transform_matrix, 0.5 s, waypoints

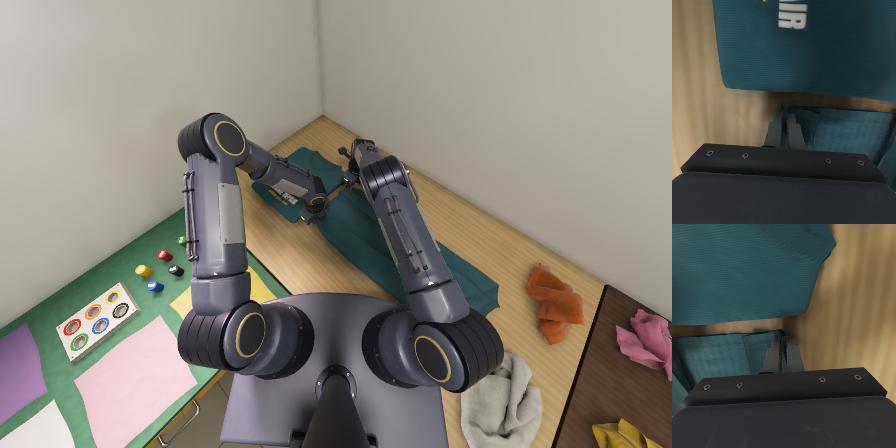R 657 -27 777, 6 13 -99, 77 -64 -4, 7. L 490 110 776, 12 8 -99, 77 -64 5, 7. Base. Head 3 60. Camera 39 4 1544, 49 3 -87, 5 -100 0
right matrix: 0.636 0.769 0.059 0.657 0.758 -0.638 0.135 -0.027 0.142 -0.041 -0.989 0.777; gripper: 0.007
left matrix: 0.632 0.765 0.123 0.490 0.763 -0.642 0.077 0.110 0.138 0.045 -0.989 0.776; gripper: 0.007
base: 0.000 0.000 0.000
head: 0.051 1.052

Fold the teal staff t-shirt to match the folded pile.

right matrix: 0.633 0.770 0.079 0.652 0.759 -0.638 0.135 -0.030 0.154 -0.026 -0.988 0.784; gripper: 0.008
left matrix: 0.632 0.766 0.120 0.488 0.759 -0.643 0.106 0.106 0.158 0.024 -0.987 0.784; gripper: 0.008
head: 0.054 1.052
